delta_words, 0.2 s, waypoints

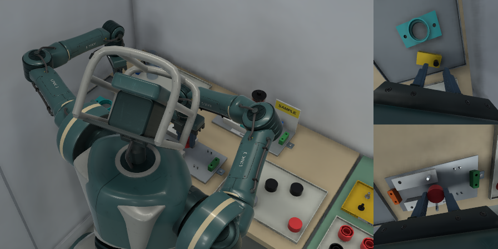R 10 1125 1004, 1 100 -1, 80 -1 -59, 38. L -244 1116 1302, -1 100 1, -39 -1 92, 38. Base. Camera 1192, 1 72 69, 100 -1 0

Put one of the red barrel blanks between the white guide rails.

R left 3 down 1 away 3 close 9
